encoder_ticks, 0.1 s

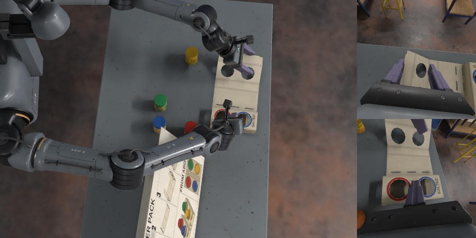R joints 93 18 -125 57 -15 25 -118, 728 -64 53, 34 58 -74, 93 -12 34, 0. L joints 67 15 -56 50 -46 -42 -104, 792 135 76, 64 -5 -76, -18 -98 -8, 63. Torso joints 355. Base. Camera 460 -774 1965, 4 35 -94, 100 -4 2
3102,2254,622,2700,1875,2337,709,0,2815,2215,1410,2618,1527,1574,869,63,355,0,0,2048

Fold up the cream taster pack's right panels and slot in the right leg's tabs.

3093,2249,619,2695,1874,2333,709,0,2801,2230,1425,2601,1535,1624,860,63,355,0,0,2048
